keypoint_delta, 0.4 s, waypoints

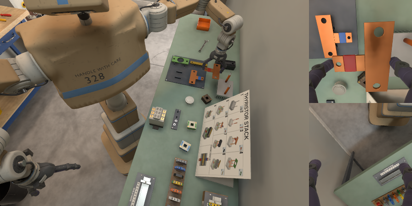R -347 628 66, 0 100 0, 82 0 57, 126, tips 0 -74 146, 0 74 147. L 363 779 717, -1 100 0, 96 1 -27, 90, tips 0 56 146, 0 -51 147. Base. Camera 918, 0 86 52, 100 1 0

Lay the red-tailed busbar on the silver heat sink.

R499500500501500500501500500 L540485484489498503518500496t500492501i500511500 B500499499
